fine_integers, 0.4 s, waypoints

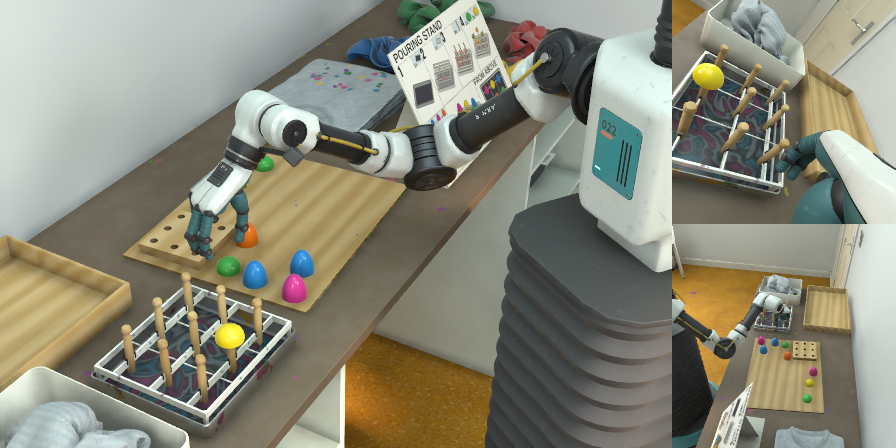R 532 -386 124, 1 1 -100, 96 29 2, 52, tips 15 13 124, 24 80 125, 7 80 125, -10 40 66, -21 39 59. Base. Camera 921 855 1025, -36 -75 -56, -90 43 0
53160,-38623,12438,18664,25203,233,5235,1478,1298,12433,2409,8024,12525,662,8042,12510,-982,4002,6605,-2106,3899,5950,0,0,0

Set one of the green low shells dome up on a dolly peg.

50311,-46142,5538,18977,24929,-13,5262,1486,1284,12432,2407,8123,12528,659,8046,12506,-990,4056,6544,-2160,3906,5953,4,-1,-1
